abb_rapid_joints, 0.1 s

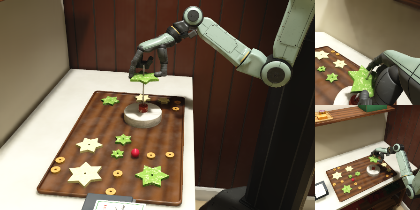R joints 66 0 120 31 -80 -16, 399 -368 177, 31 8 -95, 75 -64 20, 40, tips 22 21 129, 28 109 152, 8 52 89, -13 48 80. Torso joints 735. Base. Camera 1125 385 624, -64 -61 -47, -70 71 4
MoveAbsJ [66.1,0.3,120.5,31.1,-80.2,-15.7], vmax, fine, tool0;
g_MoveTo 40.3;
Set_thumb [22.2,21.5,129.3];
Set_index [27.5,109.4,151.6];
Set_middle [8.0,52.2,89.5];
Set_ring [-13.4,48.4,79.5];
Set_torso [735.1];
Set_base [0.0,0.0,0.0];

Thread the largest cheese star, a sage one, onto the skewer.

MoveAbsJ [66.2,-1.9,115.5,32.1,-74.0,-19.6], vmax, fine, tool0;
g_MoveTo 24.9;
Set_thumb [22.1,22.4,129.2];
Set_index [27.5,102.4,151.6];
Set_middle [8.1,52.2,89.1];
Set_ring [-13.3,48.4,79.6];
